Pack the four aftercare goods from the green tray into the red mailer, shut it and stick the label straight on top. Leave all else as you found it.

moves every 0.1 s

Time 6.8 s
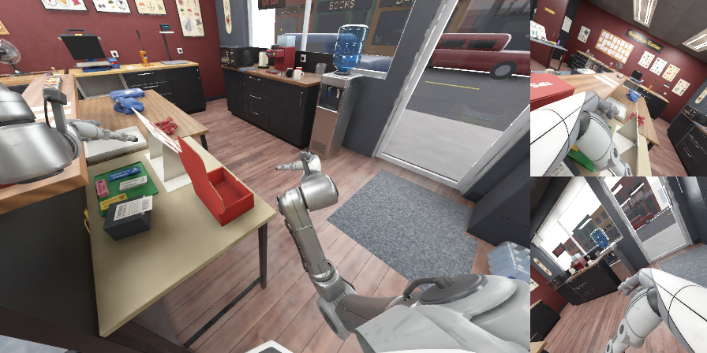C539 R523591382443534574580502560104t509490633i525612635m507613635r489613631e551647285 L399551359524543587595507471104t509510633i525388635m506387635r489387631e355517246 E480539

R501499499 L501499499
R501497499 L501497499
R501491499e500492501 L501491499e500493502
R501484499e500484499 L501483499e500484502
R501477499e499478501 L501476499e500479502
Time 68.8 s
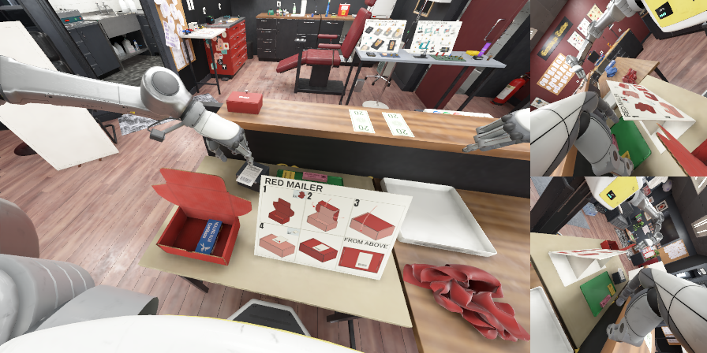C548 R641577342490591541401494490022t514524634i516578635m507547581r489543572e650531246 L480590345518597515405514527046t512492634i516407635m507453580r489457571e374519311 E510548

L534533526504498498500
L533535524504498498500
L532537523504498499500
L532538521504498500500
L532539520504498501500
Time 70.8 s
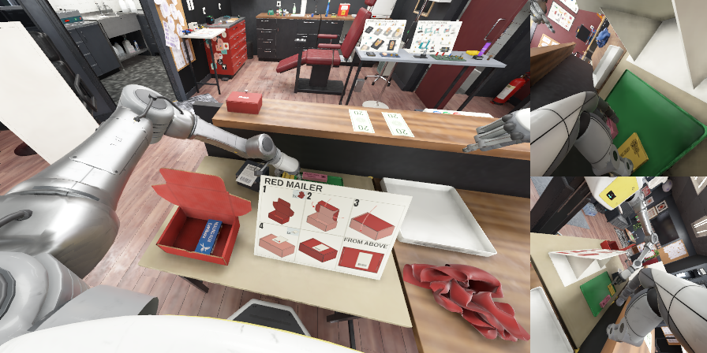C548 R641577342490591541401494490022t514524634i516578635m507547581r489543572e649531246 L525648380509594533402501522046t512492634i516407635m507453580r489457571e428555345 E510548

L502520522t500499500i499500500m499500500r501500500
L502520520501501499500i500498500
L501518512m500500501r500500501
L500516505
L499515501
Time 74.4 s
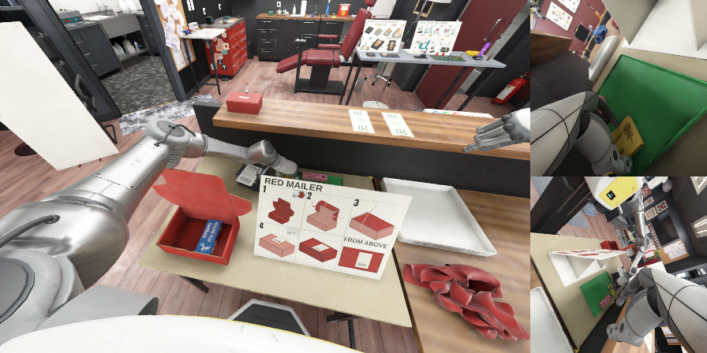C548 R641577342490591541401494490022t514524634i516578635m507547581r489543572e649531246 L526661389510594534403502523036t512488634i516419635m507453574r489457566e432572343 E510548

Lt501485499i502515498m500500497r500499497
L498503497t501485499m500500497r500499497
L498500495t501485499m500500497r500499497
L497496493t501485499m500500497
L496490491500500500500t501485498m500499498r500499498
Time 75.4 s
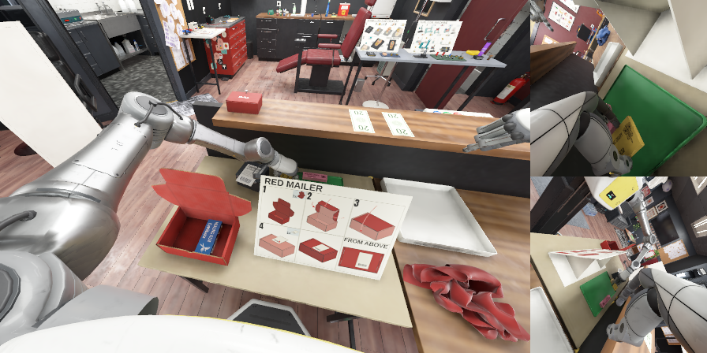C548 R641577342490591541401494490022t514524634i516578635m507547581r489543572e649531245 L523648380510592537402503521036t512488634i516419635m507452568r489453560e425555344 E510548

L487454473503497498500t501485499
L486452473503497498500t501485499
L485452473502497498500t501485498
L485453474502497498500t501485498
L483453474501497498500t501485498
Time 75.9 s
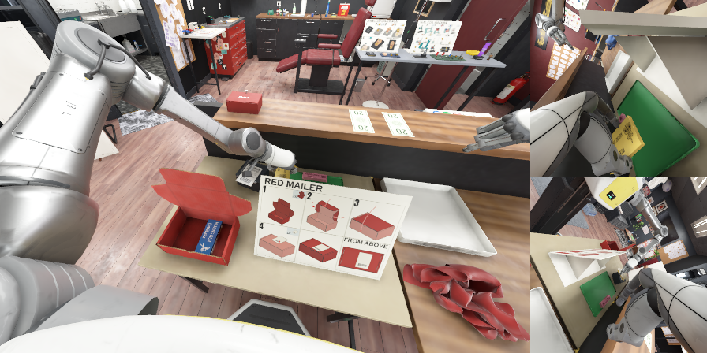C548 R641577342490591541401494490022t514524634i516578635m507547581r489543572e649531245 L516624367512590543401506515036t512488634i516419635m507452568r489453560e419525340 E510548

L482453474501497498500t501485499
L481453474500498498500t501485499
L480453475499499498500t501485499
L478454476498499498500t501485499
L475455476497500498500t501485499
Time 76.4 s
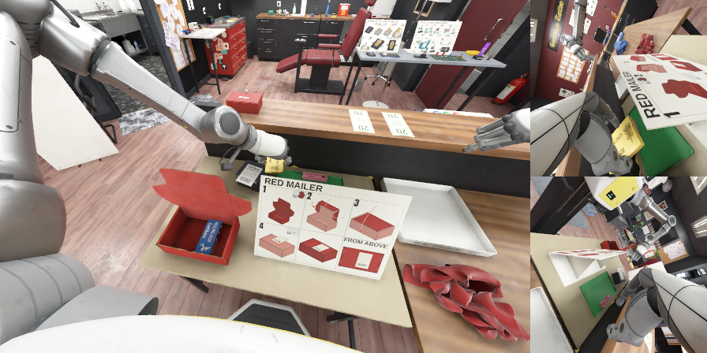C548 R641577342490591541401494490022t514524634i516578635m507547581r489543572e650531246 L506599354514589544401510511036t512488634i516419635m507452568r489453560e407503327 E510548

L473457476495501498500t501485499
L470458476493502499500t501485499
L467460476491504499500t501485498
L465464475489505499500t501485498e453506463
L462469474487505500500t501485498e455515465
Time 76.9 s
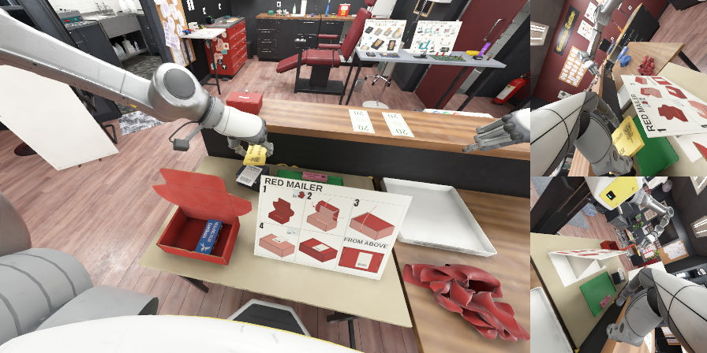C548 R641577342490591541401494490022t514524634i516578635m507547581r489543572e650531246 L491579341519593531402515514036t512488634i516419635m507452568r489453560e383498308 E510548

L460476472486505501500t501485499e458522467
L458484469486506502500e462525468
L458495466486505503500e469522470
L460506465488504504500e474521472
L463518466490503505500e479520476
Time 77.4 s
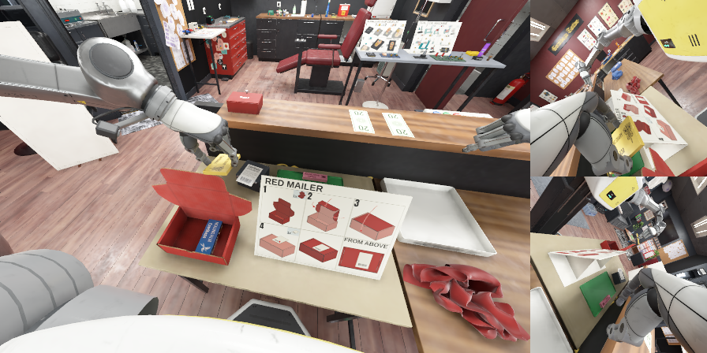C548 R641577342490591541401494490022t514524634i516578635m507547581r489543572e650531246 L471573324518598509403516519036t512488634i516419635m507452568r489453560e363509289 E510548

L466528470492503505500e483520480
L470537476495502506500e486518485
L473545483497500506500
L477549490499499505500
L480551495501499504500
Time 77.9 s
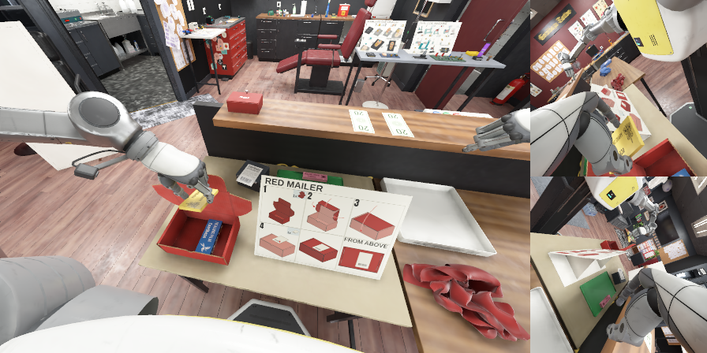C548 R642577342490591541401494490022t514524634i516578635m507547581r489543572e650531246 L456594313510600501402509519036t512488634i516419635m507452568r489453560e356519281 E510548

L483551499502499504500
L485552502503499504500e502515516
L488552505503499503500
L490553506504499502500
L492550505504499502500
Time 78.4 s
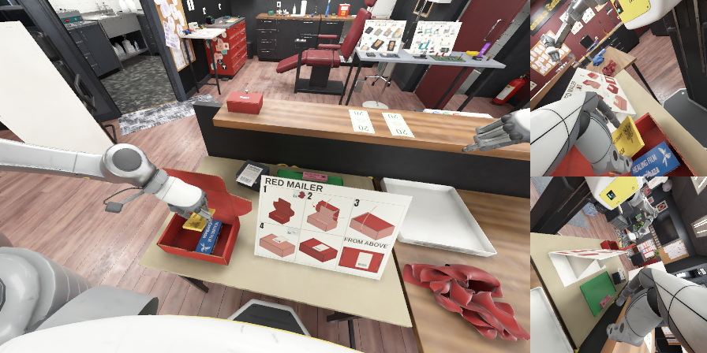C548 R642577342490591541401494490022t514524634i516578635m507547581r489543572e650531246 L449622315504600506402503517036t512488634i516419635m507452568r489453560e357526289 E510548

L494544503
L496531502
L498514501
hold
hold
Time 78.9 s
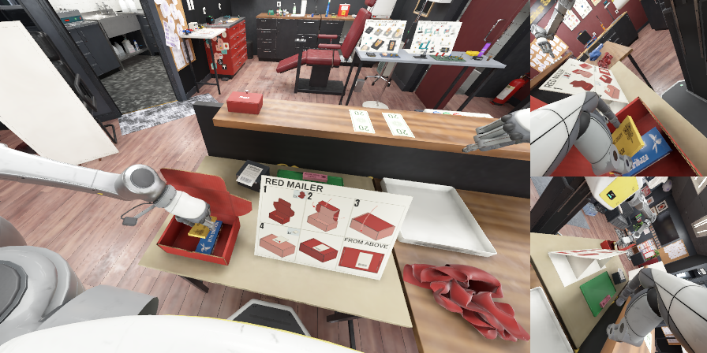C548 R641577342490591541401494490022t514524634i516578635m507547581r489543572e650531246 L447635316503600507401502517036t512488634i516419635m507452568r489453560e359533295 E510548

L500499498501500500500
hold
hold
L499515500
L500530501
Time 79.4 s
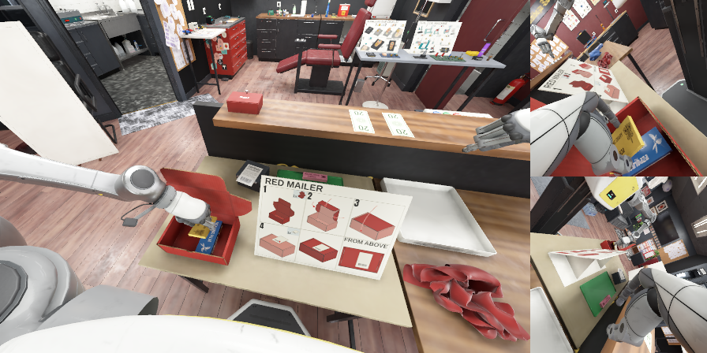C548 R641577342490591541401494490022t514524634i516578635m507547581r489543572e650531246 L447637316503600508401502517036t512488634i516419635m507452568r489453560e359534296 E510548

L500535501
L500529501
L499522499
L499516499
L499513499
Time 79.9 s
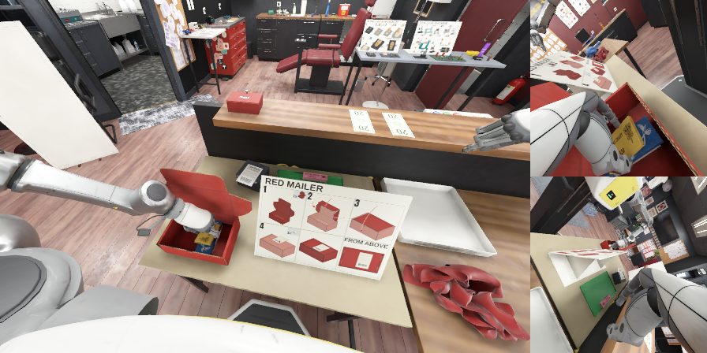C548 R641577342490591541401494490022t514524634i516578635m507547581r489543572e650531246 L447652317503600508401502517036t512488634i516419635m507452568r489453560e361545302 E510548

L500511499t502488499i501511498
L500507499t500496500i500504500
Lt500504500i500496500
Li500495500
Lt499504500
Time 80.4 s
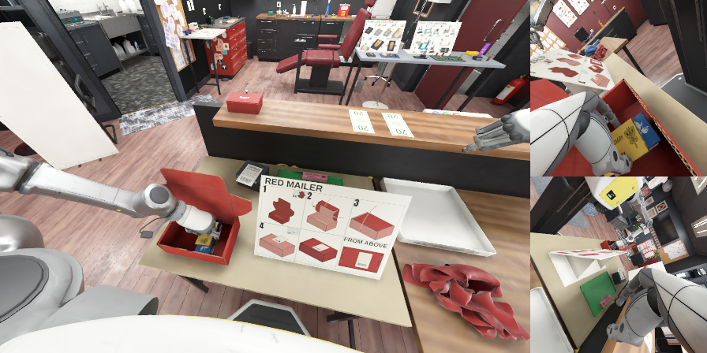C548 R641577342490591541401494490022t514524634i516578635m507547581r489543572e650531246 L447655317502600508401501517037t512489634i516420635m507452568r489453560e361547303 E510548

Li500497500
Lt500502500i500496500
Lt499504500i500491500m500501504r500501503
L500500499t499504500i500490500m500501506r500501506
Lm500500507
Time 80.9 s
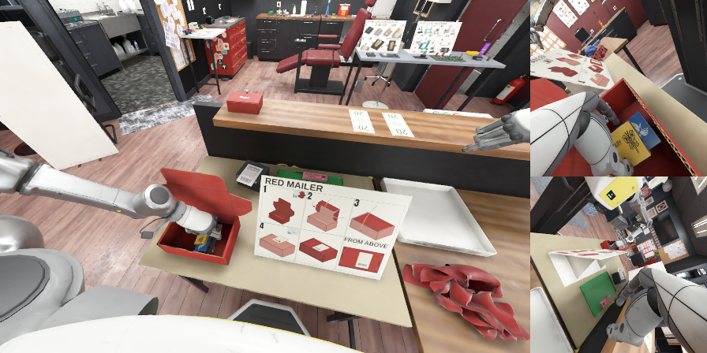C548 R641577342490591541401494490022t514524634i516578635m507547581r489543572e650531246 L447655317503600508401501517047t511495633i516411635m507453571r489454563e361547303 E510548

Lm500500507r500501506
Lm500500506r500502505
Lt500499501m500501505r500502504
Lr500501503
Lt500498501
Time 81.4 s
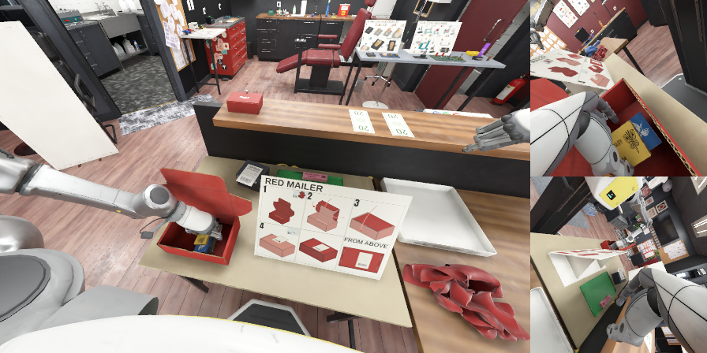C548 R641577342490591541401494490022t514524634i516578635m507547581r489543572e650531246 L447655317503600508401501517050t511497634i516407635m507453580r489456571e361547302 E510548

hold
hold
Lt500497500
hold
hold
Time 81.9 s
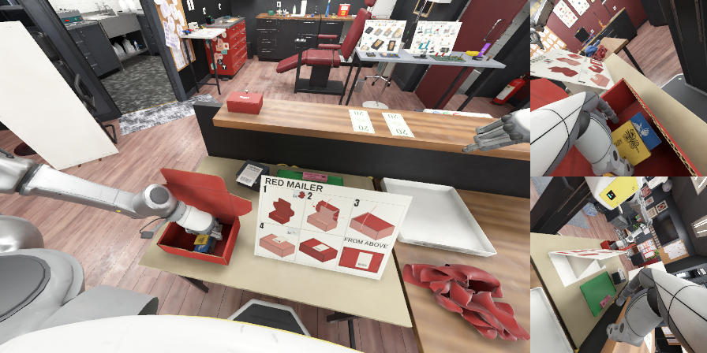C548 R642577342490591541401494490022t514524634i516578635m507547581r489543572e650531246 L447655317503600508401501517049t511496634i516407635m507453580r489456571e361547302 E510548

Lt501497499
hold
hold
hold
hold
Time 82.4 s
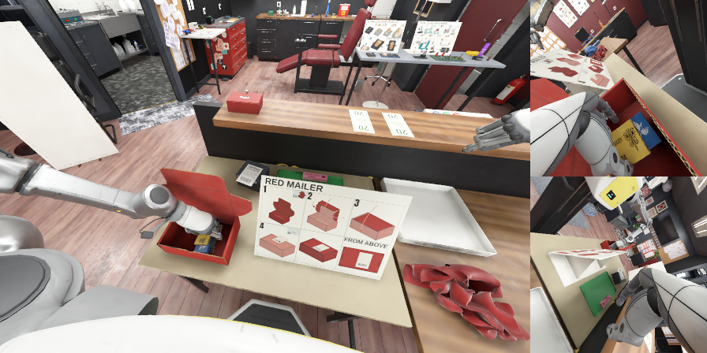C548 R641577342490591541401494490022t514524634i516578635m507547581r489543572e650531246 L447655317503600508401501517048t511494633i516407635m507453580r489456571e361547302 E510548

L501485499t500498501
L504469498500499499500
L510457497500498499500
L516452496500497498500
L522450497499496498500
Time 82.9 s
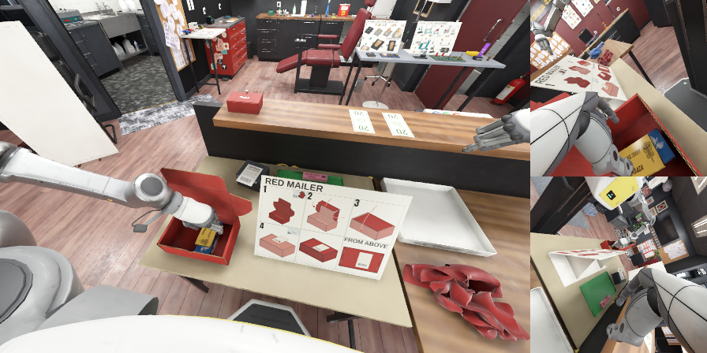C548 R642577342490591541401494490022t514524634i516578635m507547581r489543572e650531246 L451639316504600509401503514046t512492634i516407635m507453580r489456571e361535300 E510548

L526451497498495497500i500503501e506474501
L529454498498494497500t501497500i500506501e506481503
L531455500498493497500t501494500i500510500e509481507
L533456503497492496500t502491500i500511500e514480512
L534458506496492496500t502491500i500504500e518478515
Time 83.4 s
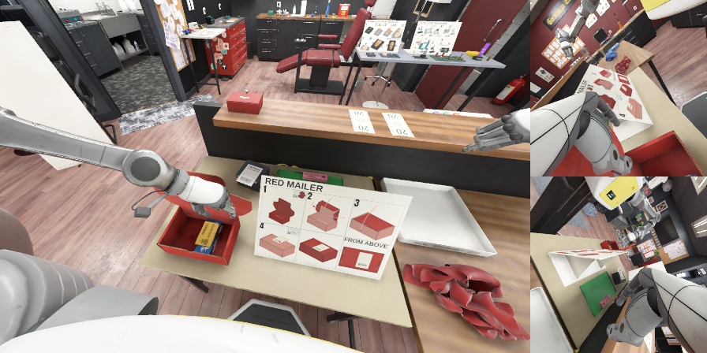C548 R641577342490591541401494490022t514524634i516578635m507547581r489543572e650531246 L467615316509599506400509502036t512487634i516417636m507453580r489456571e366522303 E510548

L534460511496491496500t501491500i500504500e520476516
L534461516496490496500t499501500i500504500e523476516
L533463521496489496500t500497499i501510498m500500498r500500498e525477516
L533466527496489496500t500501500i500501500m500499500r500501500e526477517
L532471532495488495500t501496500m500500501r500501500
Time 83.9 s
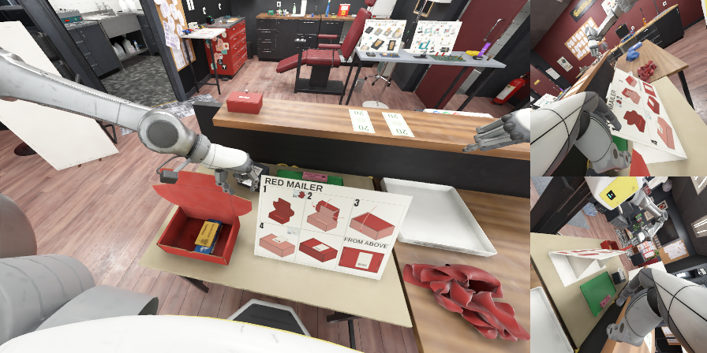C548 R641577342490591541401494490022t514524634i516578635m507547581r489543572e650531246 L485595326514599501402514483025t513481634i517425635m507453579r489457570e378509311 E510548

L531477536495486495500i500499500m500500501r500500501
L531486539494485496500i500498500
L533495540494484496500
L533508537494483496500
L532518534494482496500
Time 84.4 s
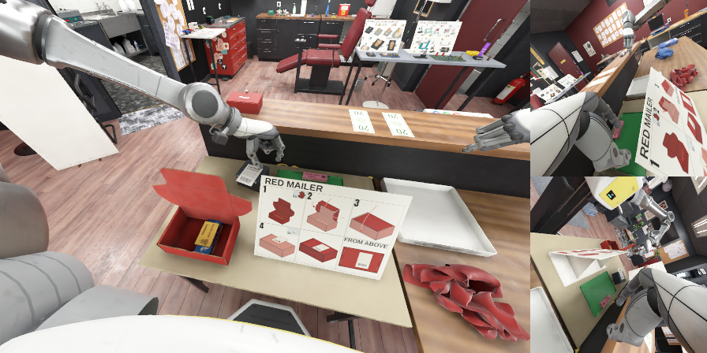C548 R641577342491591541401494490022t514524634i516578635m507547581r489543572e650531246 L504589345521597493412516456025t514478634i517421635m507453580r489457571e397502322 E510548

L530528531495482497500e550501527
L529535528496482497500e547512528
L526541526496481499500e544522528
L527541523496481498500e541531527
L527541523497481499500e538534524
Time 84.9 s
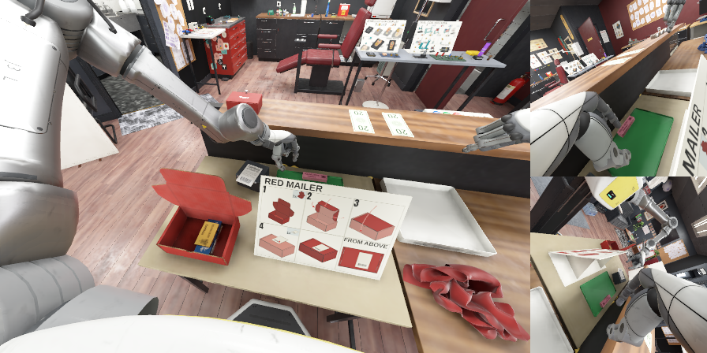C548 R641577342490591541401494490022t514524634i516578635m507547581r489543572e650531246 L520607360528596490431512429025t514478634i517421635m507453580r489457571e421508335 E510548

L528540523497481500500e537539522
L529539523496481500500e536541519
L529537524496481500500e534545517
L529536525497481501500e536544513
L529535526497481501500e538543509
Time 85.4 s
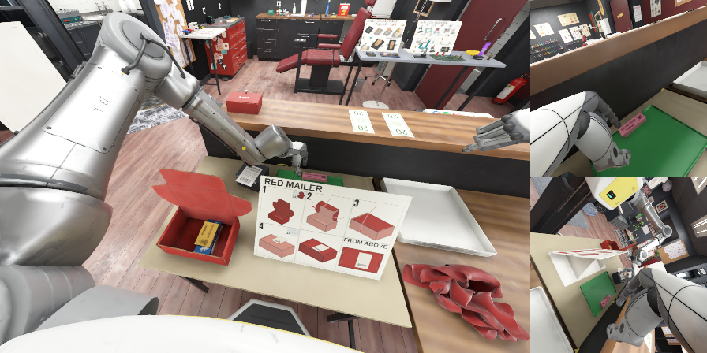C548 R641577342490591541401494490022t514524634i516578635m507547581r489543572e649531245 L537626373530595491458505409025t514478634i517421635m507453580r489457571e440527344 E510548

L529536526497482501500e544540505
L528536527497484501500e546536501
L523534523498487501500
L516531518500491501500
L508519511501495501500
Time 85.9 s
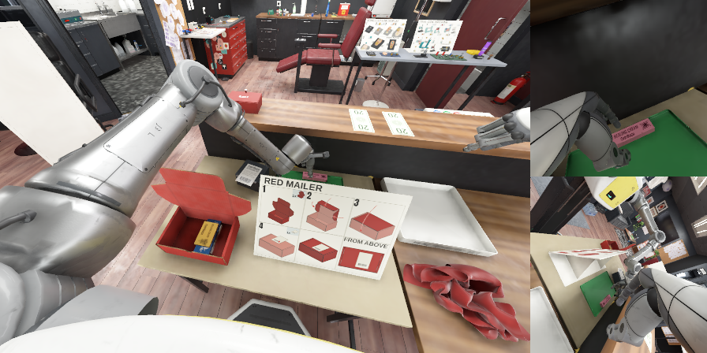C548 R641576342490591541401494490022t514524634i516578635m507547581r489543572e649531245 L550643386530595492482498402025t514478634i517421635m507453580r489457571e459543344 E510548

hold
hold
hold
hold
hold
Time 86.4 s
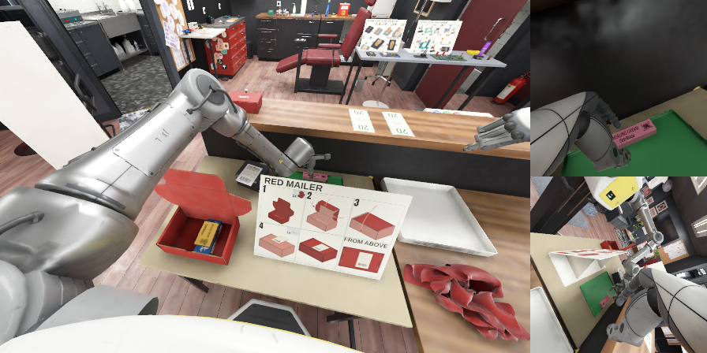C548 R641576342490591541401494490022t514524634i516578635m507547581r489543572e649531245 L551645387530595494484499401025t514478634i517421635m507453580r489457571e461546344 E510548

L498500499
hold
L498500499
hold
hold
hold
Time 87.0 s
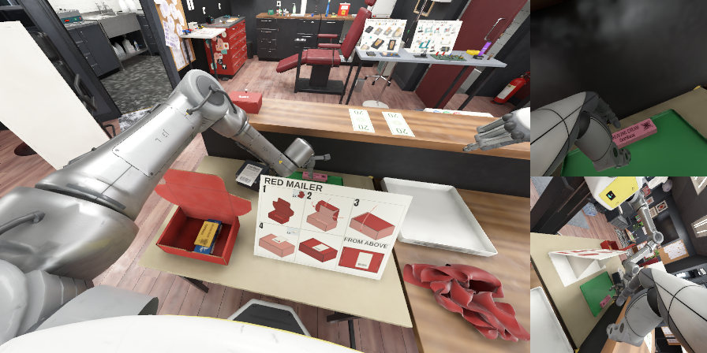C548 R641576342490591541401494490022t514524634i516578635m507547581r489543572e649531245 L551646387530595494484499401025t514478634i517421635m507453580r489457571e461546344 E510548

L503507503501501499500
L507515507502502499500
L509520510502503499500
L508518510502502499500
L504516509e512520495
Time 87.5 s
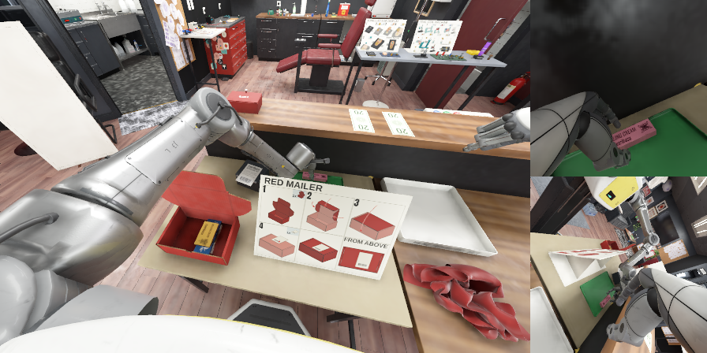C548 R641576342490591541401494490022t514524634i516578635m507547581r489543572e649531245 L555653391531595495480501402025t514478634i517421635m507453580r489457571e464556343 E510548

L501514507
L500510503
L499507500
hold
hold
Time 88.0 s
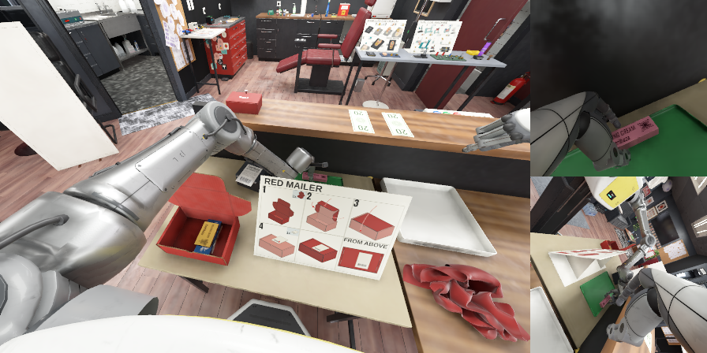C548 R641577342490591541401494490022t514524634i516578635m507547581r489543572e649531245 L555659393531595495480501402025t514478634i517421635m507453580r489457571e466561341 E510548

L498499497
L498499494
L498499492
L498499492
L497500492
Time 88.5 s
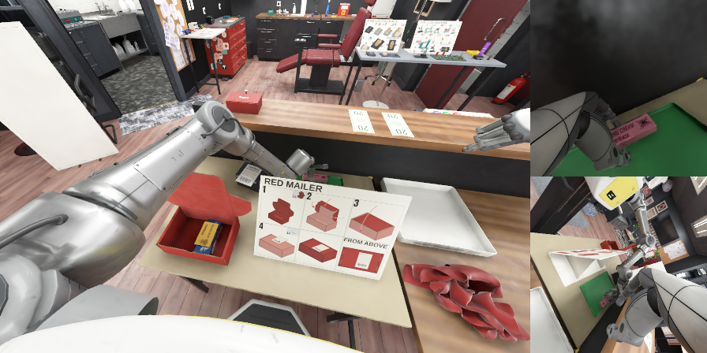C548 R641577342490591541401494490022t514524634i516578635m507547581r489543572e649531245 L555659391531595496481502402026t514478634i517420635m507453580r489457571e465561342 E510548

L497500493
L498502495
L498504498
L499505499
L499505499
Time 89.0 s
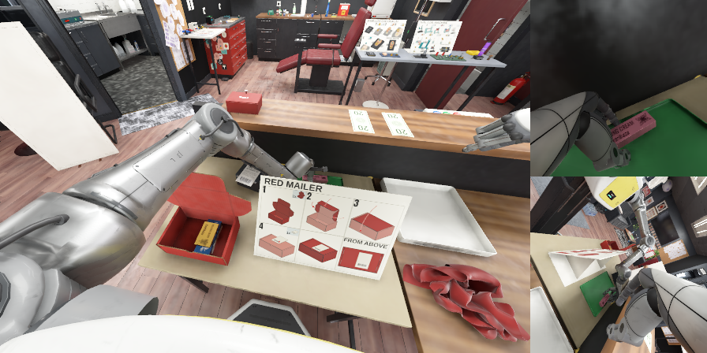C548 R641577342490591541401494490022t514524634i516578635m507547581r489543572e649531245 L555661389531595495481502402026t514479634i517420635m507453580r489457571e464563342 E510548

Lt500499500
Lt500498500i499502500
Lt501496500i500505500
Li500505500
Li500506500
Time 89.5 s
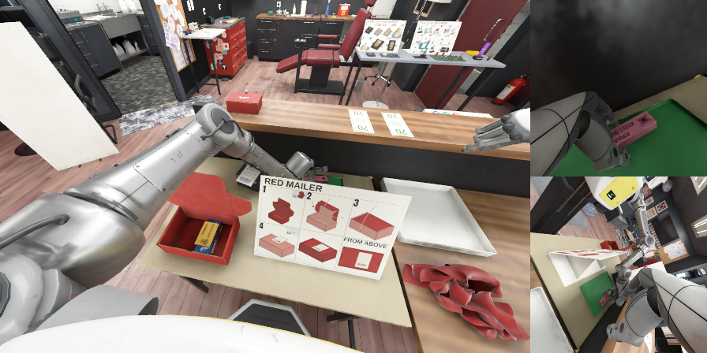C548 R641577342490591541401494490022t514524634i516578635m507547581r489543572e649531246 L555661389531595495481501402023t514478634i516424636m507453580r489457571e465563342 E510548

Lt501496500i500505500
Lt501496500i500505500
Li500506500
Lt501495500i500506500
Li500506500
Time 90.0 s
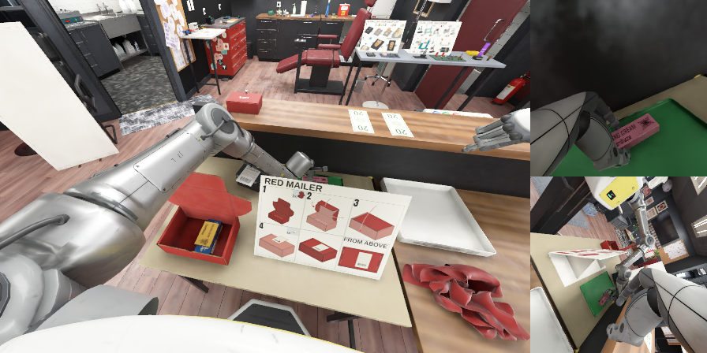C548 R641577342490591541401494490022t514524634i516578635m507547581r489543572e649531246 L555661389531595495481501402019t514477634i516430636m507453580r489457571e465563342 E510548

Lt500497500i500503499
Lt501491498i501508497m500500499r500500498
Lt501486497i502513495m500500496r500500497
Lt501484497i502514496r500500497
Lt501484497i502512496r500500497
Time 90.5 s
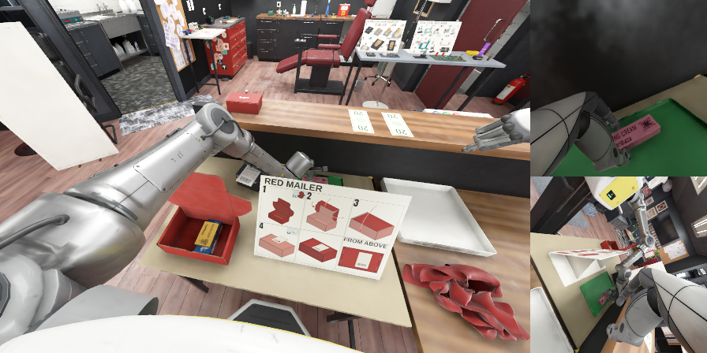C548 R641577342490591541401494490022t514524634i516578635m507547581r489543572e649531246 L555661389531595495481501402018t514477634i517434635m507453577r489457569e465563342 E510548

Lt501484497m500500497r500500497
Lt501484497m500500497r500500497
Lt502484497i502511497m500500497r500500497
L499503499t502484497m500500497r500499497
L498500498t501484497m500500497r500499497
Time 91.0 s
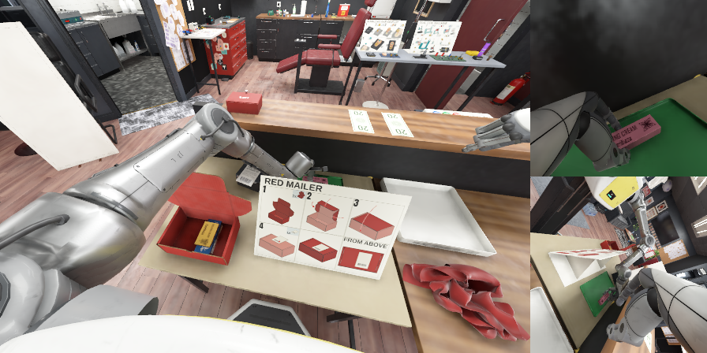C548 R641577342490591541401494490022t514524634i516578635m507547581r489543572e649531246 L555661389531595495480501402018t514477634i517433635m507453573r489456564e465563342 E510548

L496496497501501499500t501484497m500500497r500499497
L493491495t501485497i501513496m500500497
L490485493500502498500t501489498i501509497m500499497r500499498e488488504
L487479490500504496500t500493499i500505498r500498499
L482475488499505494500t501492499i501506498m500499500r500499500
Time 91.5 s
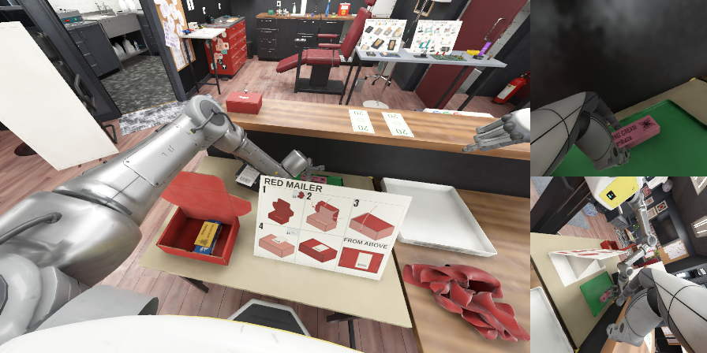C548 R641577342490591541401494490022t514524634i516578635m507547581r489543572e649531245 L551655386533594494477502403018t514476634i517432635m507452568r489454561e457558344 E510548

L474469486498508492500t501491499i501508498
L468464484498510490500t501490498i502510497
L463460482498512488500t501488498i502512497e432491498
L461460480498513487500t501487497i502513496m500500499r500499499
L461459480498514487500t501486497i502515496
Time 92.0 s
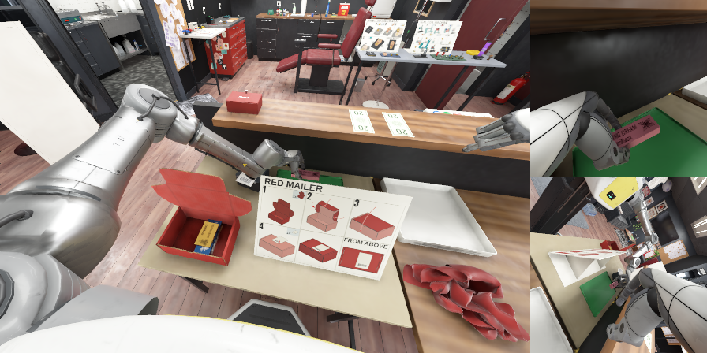C548 R641577342490591541401494490022t514524634i516578635m507547581r489543572e649531245 L536637377548587486462506408017t514475634i517432635m507452569r489454561e426553344 E510548

L461460480497515488500t501486497
L461460479498515489500t501486497i502514496
L461460478498515489500t501486497
L463460477499515490500t501486497
L464459477500514491500t501486497
